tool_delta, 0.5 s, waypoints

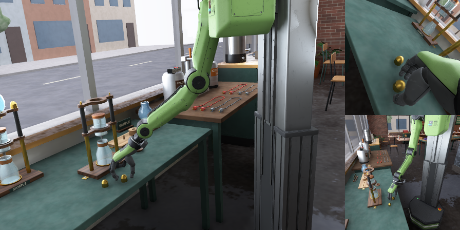R -245 571 1108, -1 100 0, -100 -1 -6, 46, tips 15 16 124, 24 77 125, 6 77 126, -10 40 66. Base. Camera 595, -2 28 96, 100 7 0

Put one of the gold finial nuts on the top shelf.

R500500510500500500501t500500500i500500501m500500500r500500500 B500500500
